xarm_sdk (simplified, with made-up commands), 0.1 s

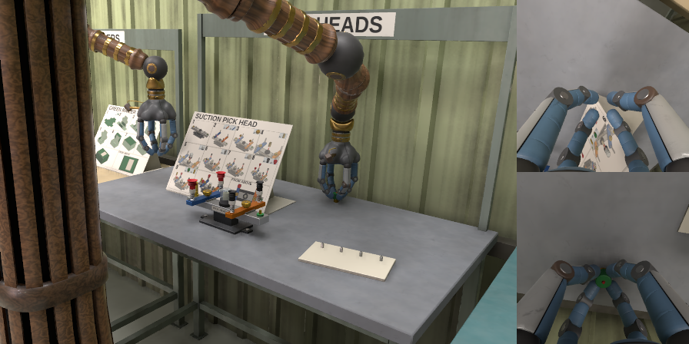R 821 -213 32, 0 0 -100, 56 83 0, 20, tips 0 -19 179, 21 0 179, 0 21 179, -20 0 178. L 525 346 138, 0 0 -100, 33 94 0, 25, tips 0 22 178, 23 0 179, 0 -22 178, -22 0 179. Base. Camera -524 -940 507, 76 60 -26, 63 -78 3
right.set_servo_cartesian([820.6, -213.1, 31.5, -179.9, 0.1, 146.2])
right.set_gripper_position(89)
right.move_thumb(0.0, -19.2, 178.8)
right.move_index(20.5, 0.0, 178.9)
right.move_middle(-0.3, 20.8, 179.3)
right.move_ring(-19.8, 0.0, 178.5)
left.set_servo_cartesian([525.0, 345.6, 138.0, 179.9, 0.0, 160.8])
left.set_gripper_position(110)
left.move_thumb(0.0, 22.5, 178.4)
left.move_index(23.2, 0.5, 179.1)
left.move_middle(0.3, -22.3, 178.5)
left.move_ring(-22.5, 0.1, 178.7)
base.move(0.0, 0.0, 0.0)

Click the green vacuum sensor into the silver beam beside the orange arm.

right.set_servo_cartesian([820.2, -212.7, 36.5, -179.9, 0.1, 146.2])
right.set_gripper_position(21)
right.move_thumb(0.0, -8.5, 173.6)
right.move_index(5.1, 0.0, 170.9)
right.move_middle(-0.2, 5.0, 171.3)
right.move_ring(-6.0, 0.0, 171.7)
left.set_servo_cartesian([524.9, 345.6, 138.1, 179.9, 0.0, 160.8])
left.move_thumb(0.0, 21.8, 178.5)
left.move_index(22.6, 0.5, 178.3)
left.move_middle(0.4, -22.3, 178.5)
left.move_ring(-22.1, 0.2, 178.9)
base.move(0.1, 0.0, 0.0)
